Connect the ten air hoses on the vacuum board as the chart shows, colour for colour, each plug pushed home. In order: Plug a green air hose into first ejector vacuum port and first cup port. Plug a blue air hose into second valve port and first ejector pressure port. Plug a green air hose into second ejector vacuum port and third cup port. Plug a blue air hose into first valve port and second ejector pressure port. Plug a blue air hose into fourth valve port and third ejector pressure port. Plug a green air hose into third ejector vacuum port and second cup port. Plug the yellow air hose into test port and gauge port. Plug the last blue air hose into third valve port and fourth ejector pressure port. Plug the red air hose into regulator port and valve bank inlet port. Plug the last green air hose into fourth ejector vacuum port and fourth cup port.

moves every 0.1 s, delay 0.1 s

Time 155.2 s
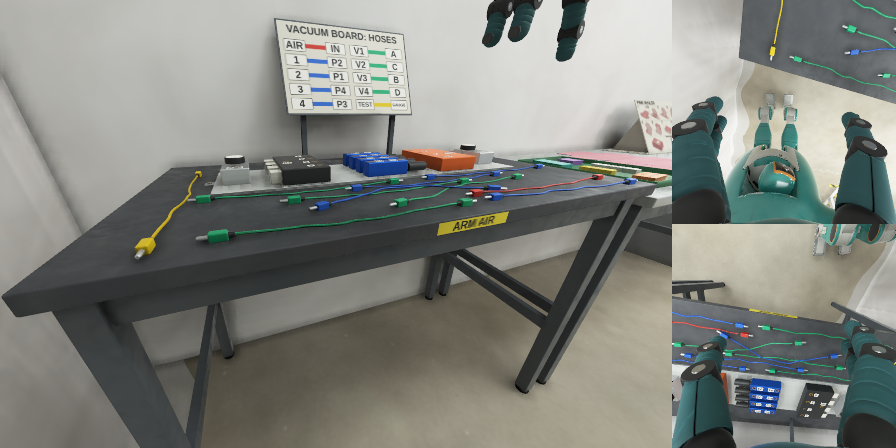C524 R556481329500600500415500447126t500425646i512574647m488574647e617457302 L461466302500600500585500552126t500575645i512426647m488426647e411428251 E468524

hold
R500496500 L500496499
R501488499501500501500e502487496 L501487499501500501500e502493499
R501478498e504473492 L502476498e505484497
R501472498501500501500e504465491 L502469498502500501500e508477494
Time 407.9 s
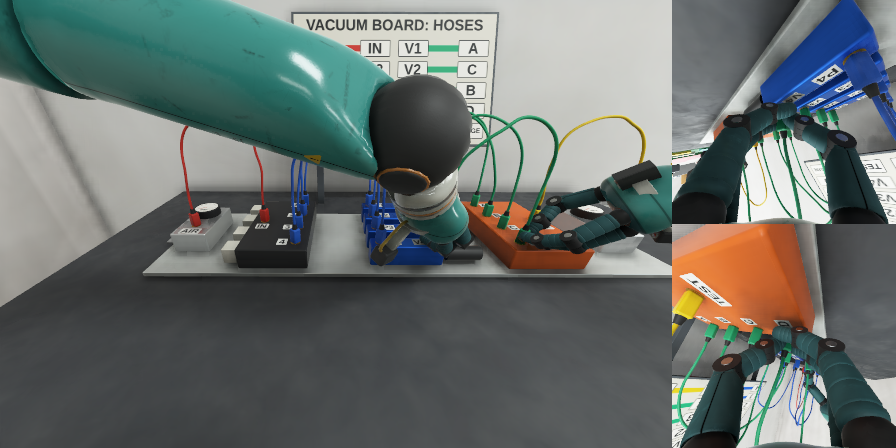C528 R576546328442569543468529410000t500494643i512496642m488514646e633472240 L538547325542569559440472575000t500507643i512505641m488487646e442483287 E500529

R500499499 L500500500t500491496i500504498m500510497e502493501
R500498499 Lt500501500i500499500m500500499
L500501499t500502500i500498500m500498500
L500500499t500502500i500497500m500497500
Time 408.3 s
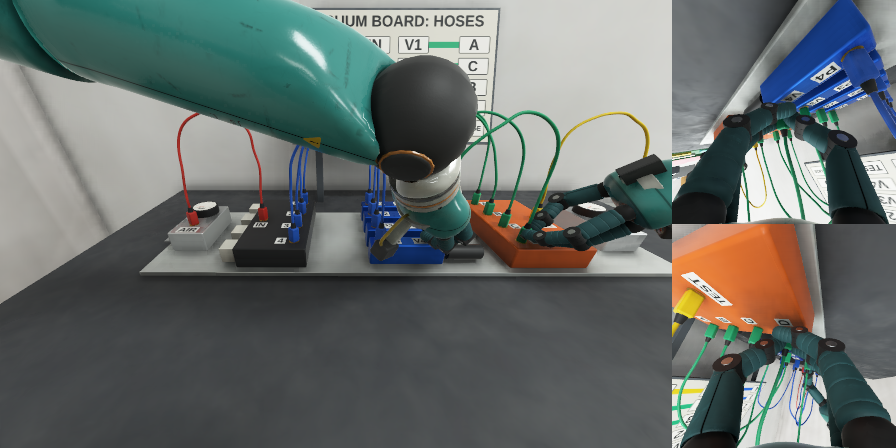C528 R576545327442570542469528409000t500494643i512496642m488514647e633471239 L537546324541570558441473576000t500509644i512504641m488486647e442481287 E500529

L500495500t500501499i500497500m500497500
L500489500
L500491499t500501501i500490503m500500499
Rm500470485 L500497499t500503502i500487505m500502500
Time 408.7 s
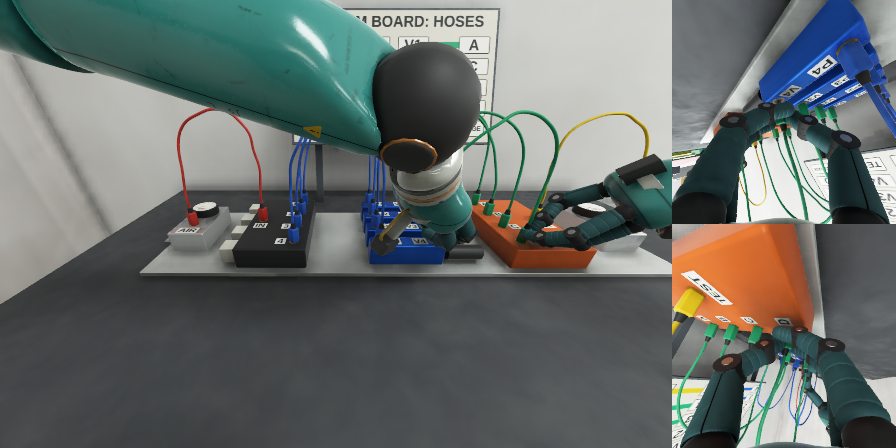C528 R576545327442570542469528409000t500494643i512496642m488515647e633471239 L537543324541571558441472576001t500511643i512502641m488483647e442479287 E500529

Lt500504502i500487505m500502500
Lt500499501i500497503m500503500
Lt500496501i500502502m500505500
Lm500505500
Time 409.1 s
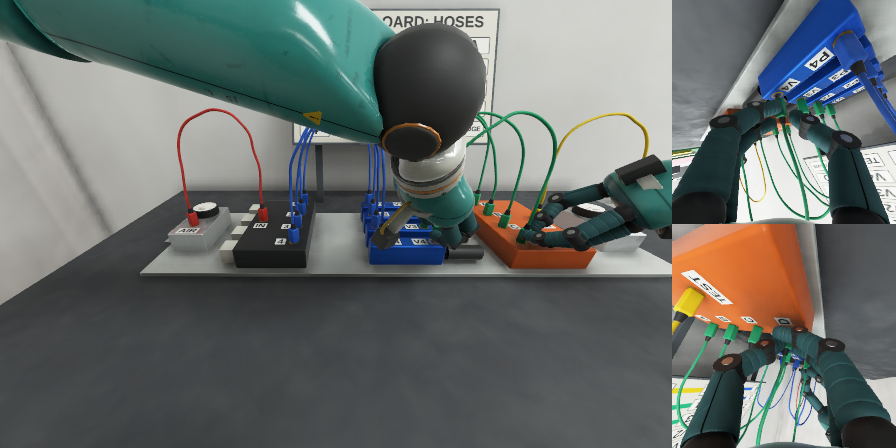C528 R576546327442570542469528409000t500494643i512496642m488515647e633471239 L537543324541571558441472576008t500513645i512490646m488486647e442479287 E500529

Lt500495500i500505500m500505500
Lt500499500m500506500
hold
Lm500507499
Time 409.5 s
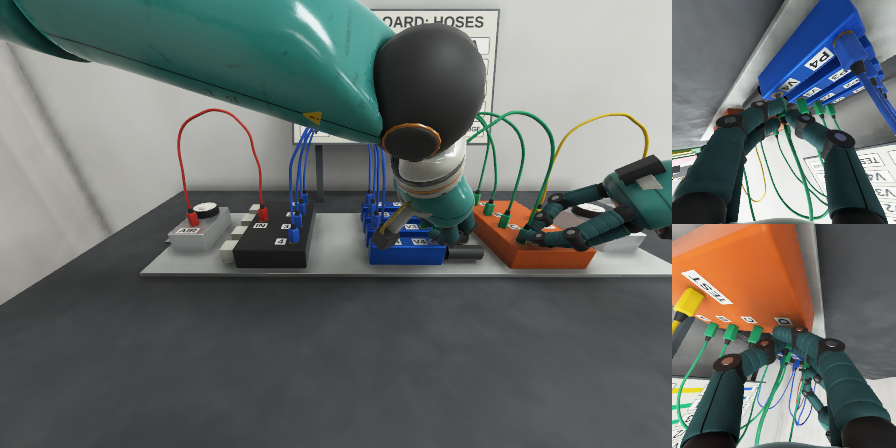C528 R576546327442570542469528409000t500494643i512496642m488515647e633471239 L537543324541571558441472576002t500510646i512493647m488489647e442479287 E500529

Lt500491496i500505497m500505497
hold
Li500505498
Lt500492497m500505498
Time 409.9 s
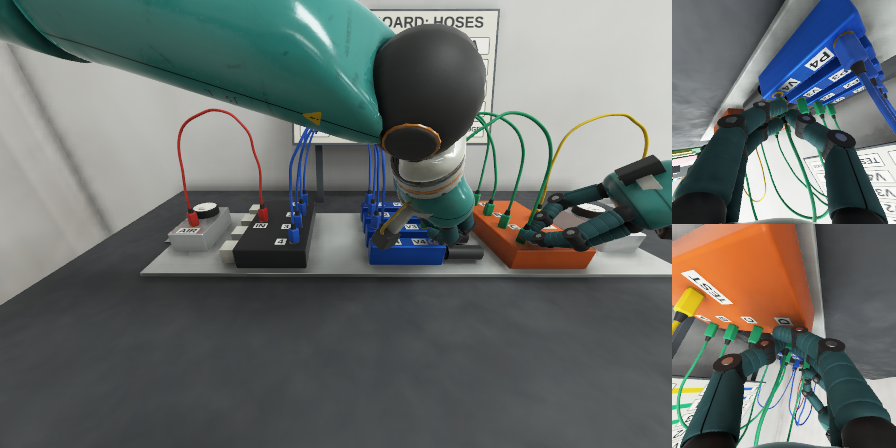C528 R576546327442570542469528409000t500494643i512496642m488515647e633471239 L537543324541571558441472576000t500510646i512495646m488492646e442479287 E500529

Lt500491497i500506498m500506498
Lm500507498
L500505500t500490496i500507497m500508497
L500508500t500489495
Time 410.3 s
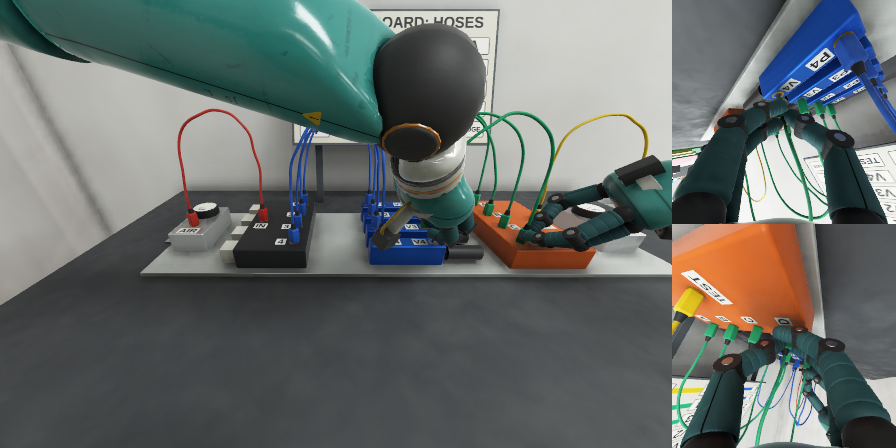C528 R576546327442570542469528409000t500494643i512496642m488515647e633471239 L537543324541571558441472576000t500509646i512495646m488492647e442479287 E500529

Rt500525484m500470484 L500511501
L499514501t500487494i500508497m500509496
L499516501
L500515501t500485493i500509496m500510496
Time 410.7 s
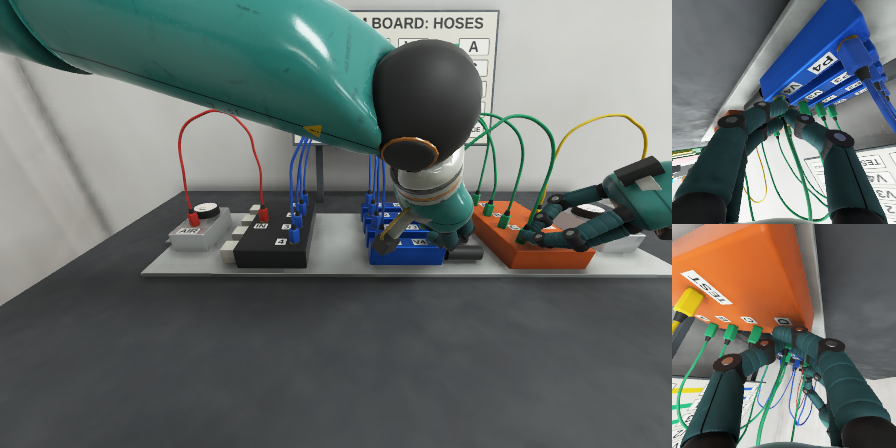C528 R576546327442570542469528409000t500494643i512496642m488514647e633471240 L537545324542570558441472576000t500509646i512496646m488492646e442481286 E500529

L499516501
L499515501t500483492i500510496m500510496e504504500
hold
Lt500481491i500511496m500511495
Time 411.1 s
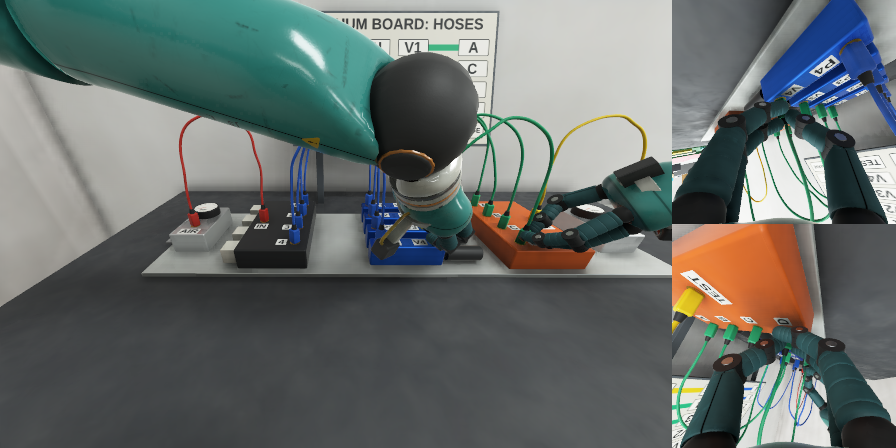C528 R576546327443570542469528409000t500494643i512496642m488514647e633471240 L538545324542569559441472575000t500510646i512497645m488493646e442482287 E500529

hold
L499508501t500480490i500512495m500513494
R500501501 L499502502
L500500501t500479489i500513493m500514493
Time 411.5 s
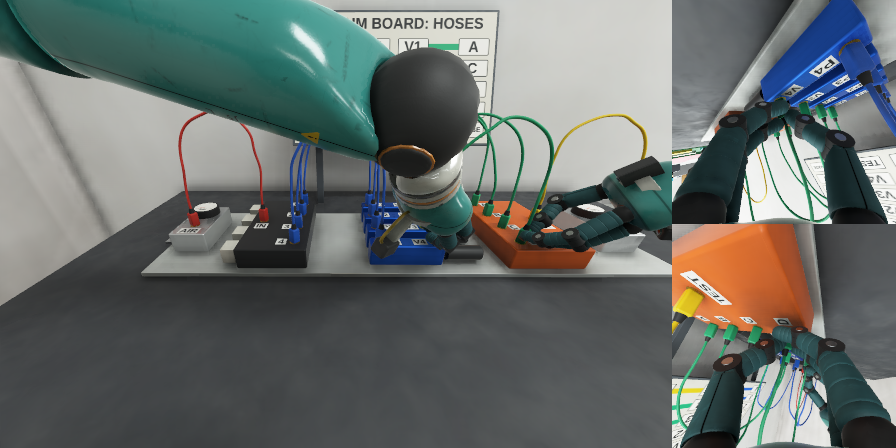C528 R576546327442570542469528409000t500494643i512496642m488514647e633471240 L537544324541570558441473576000t500509646i512497646m488492646e441480287 E500529

Rt500523486i500488493m500472485 L500499501
Rt500526484i500486492m500470484 Lt500478488i500515493m500516492
Rt500522487i500489494m500473486
Rt500516491i500493496m500477489 Lt500481489i500512494m500518491
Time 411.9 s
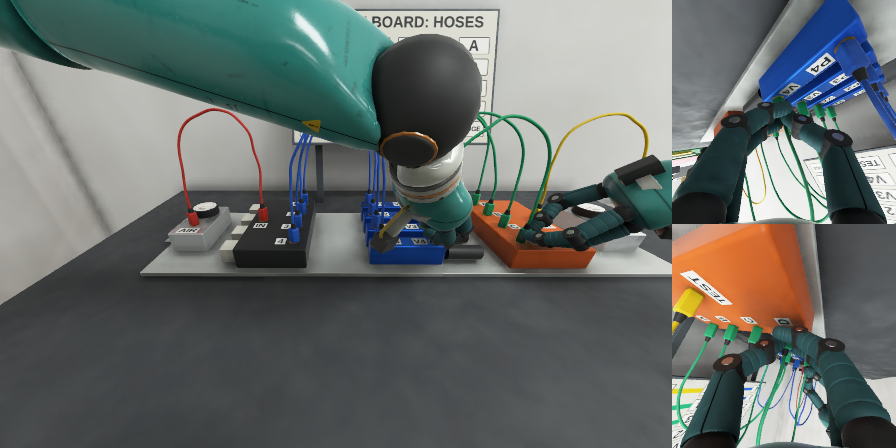C528 R576546327442570542469528409000t500494643i512496642m488514647e633471240 L537544324541571558441472576000t500505644i512500644m488492647e442480287 E500529

Rt500511495i500498499m500482492 Lt500480488i500513493
Rt500510496i500499499m500483493 Lm500519490
Ri500498499 Lt500484491i500509495m500515492
Lt500487494i500507497m500513494
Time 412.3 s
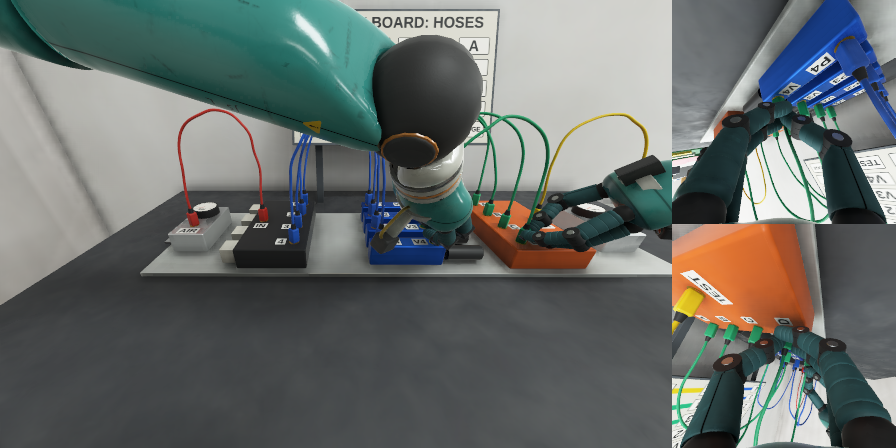C528 R576546327442570542469528409000t500493644i512498643m488514647e633471240 L537544324541571558441472576000t500504644i512501644m488492647e442480287 E500529

R500502500 Lt500484491i500509495m500515492
Lt500481489i500512493m500518491
Rt500513493i500495498m500482492 Lt500478486i500515491m500520489
Rt500516491i500493496m500480490 Lt500475484i500517491m500523488
Rt500519489i500491495m500477489 Lt500475483i500517490m500523487
Rt500511495i500495498m500487495 Lt500477485i500514491m500521488
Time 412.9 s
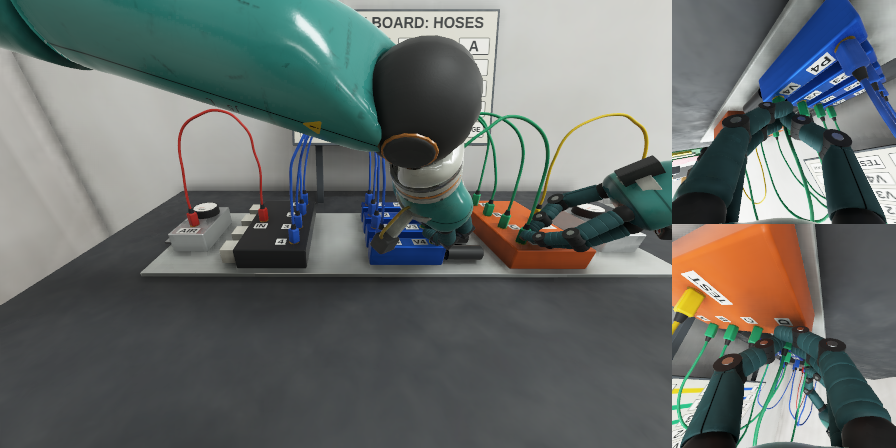C528 R576546327442570542469528409000t500493644i512497642m488514647e633471240 L537544324541571558441472576000t500504644i512502644m488492647e442480287 E500529

Rt500501500i500500501m500499500 L501502500t500491494i500501498m500510494
Rt500498500i500502500m500501500 L501503500t500508500i500486502m500496498
Rt500497500i500503500m500502500 Lt500516502i500481503m500490500
Rt500496500i500505500m500503500 Lt500517503i500482503m500488501
Rt500493501i500513502m500506500 Lm500489501
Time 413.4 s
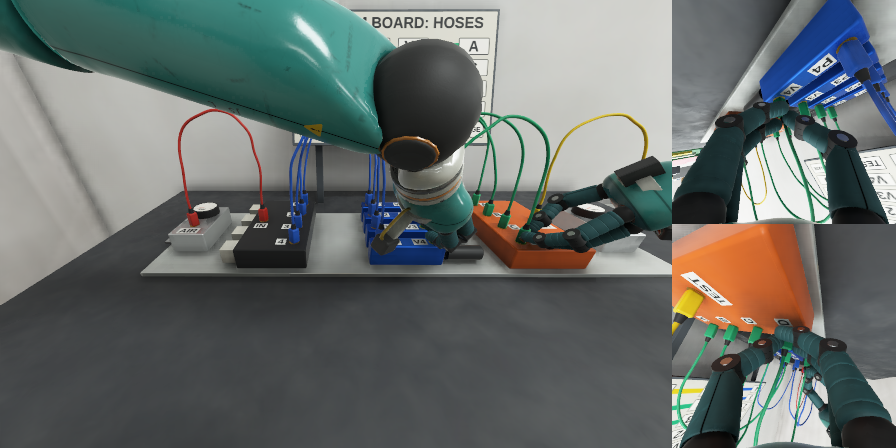C528 R576546327442570542469528409000t500491644i512498643m488517648e633471240 L537544324541571558441472576002t500511644i512493645m488489645e442480287 E500529

R502496498t500491501i500516503m500507499 L498496498t500504501m500496501
R508489493i500516503m500502499 L494489491
R514483489t500495500i500513502m500498499 L491482485t500499500m500501500e489487502
R517479486i500506501 L489478481e488484502
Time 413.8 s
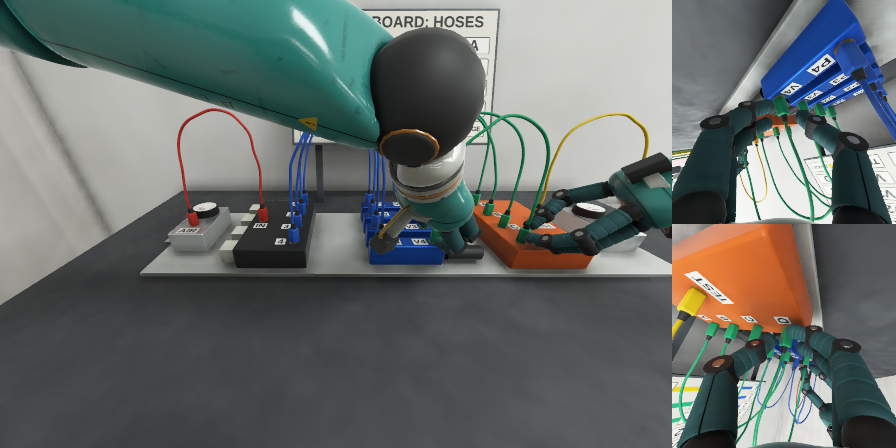C528 R578543325442570542469528409019t500482645i512515646m488522647e634468236 L536541321541571558441472576024t500521646i512481647m488480647e439477287 E500529

R519476485 L489474480499500501500e488480501
R521473485 L489468481496500502500e490473501
R521474488 L490464485492500504500e493466500
R518479494 L492466492487500507500
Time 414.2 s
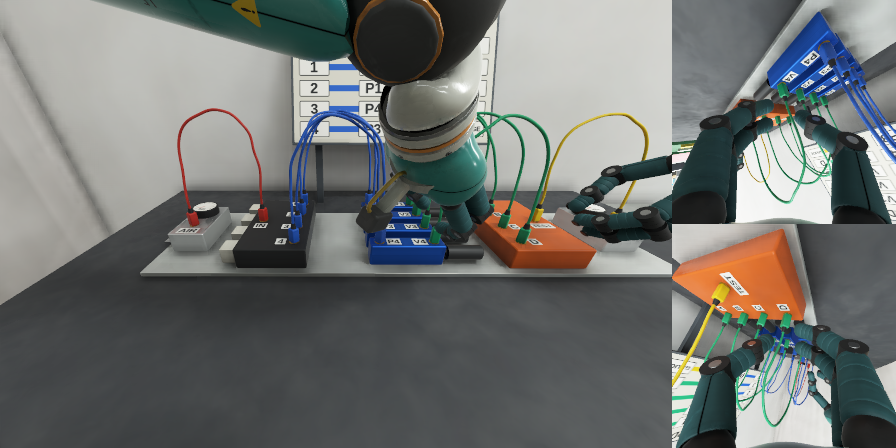C528 R587532319443570542468528409022t500480645i512519646m488520647e637460227 L531529313539573555441474577023t500521646i512481647m488481647e435466287 E500529

R518478499500499500500 L493477491485501508500
R521473501 L489499478486501508500
R519475500 L488512473489501506500
R510486500 L493509484
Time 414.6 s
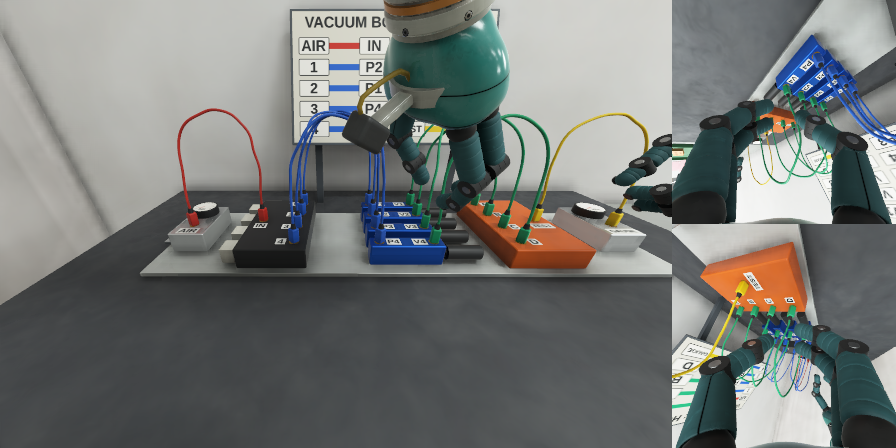C528 R594523318442570541469528409022t500480645i512519646m488520647e637456223 L527522308532585541444482581023t500521646i512481647m488481647e434460287 E500529

R503497500
L500501500500500501500
hold
hold
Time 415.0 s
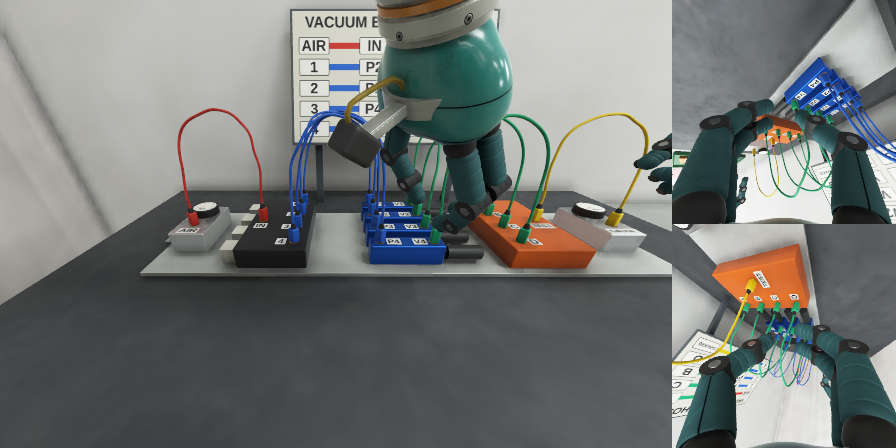C528 R597519318442570541469528409022t500480645i512519646m488519647e637455222 L525525303530588537445484582023t500521646i512481647m488481647e434460287 E500529

hold
E499499
E488492
E471482
E460475
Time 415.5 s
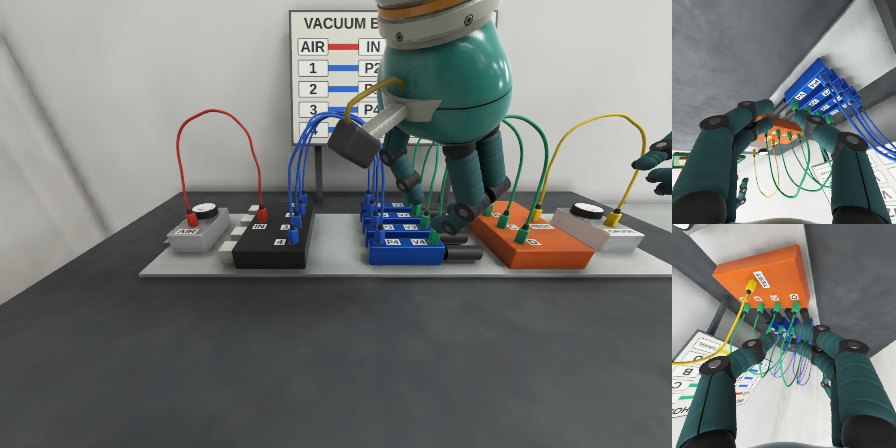C527 R595520320441570540471528408022t500480645i512519646m488520647e637456226 L523525304528588538443484581023t500521646i512481647m488481647e433460285 E499528

E466479
hold
hold
hold
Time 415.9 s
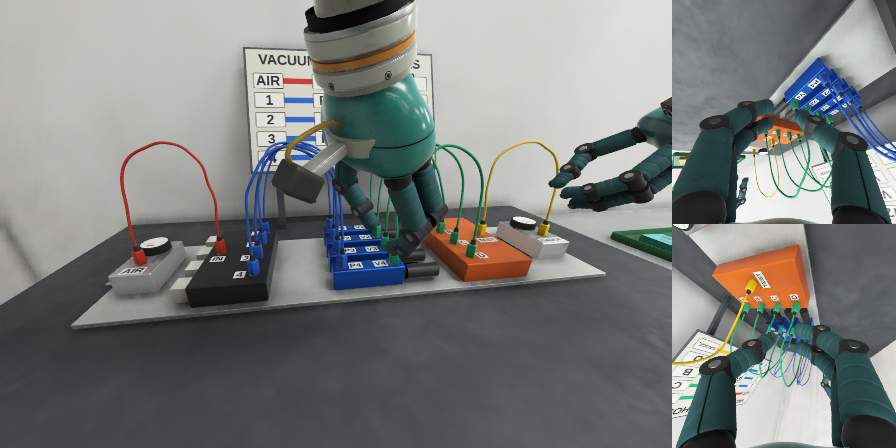C523 R582522331436570532483528405022t500480645i512519646m488519647e636457243 L513527306523588541433484573023t500521646i512481647m488481647e426462276 E491523

hold
hold
hold
hold
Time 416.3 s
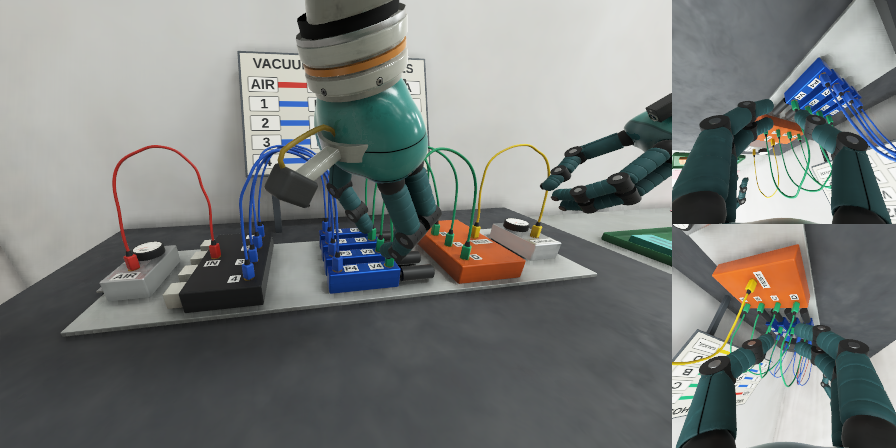C523 R581522332436570531484528405022t500480645i512519646m488520647e636458244 L512527306523588541433484572023t500521646i512481647m488481647e425462275 E491523

hold
hold
hold
hold
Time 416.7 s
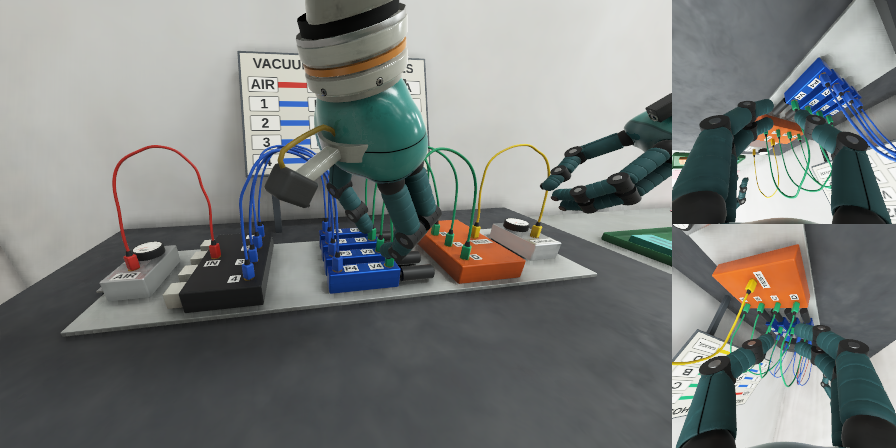C523 R581522332436570531484528405022t500480645i512519646m488519647e636458244 L512527306523588541433484572023t500521646i512481647m488481647e425462275 E491523

done
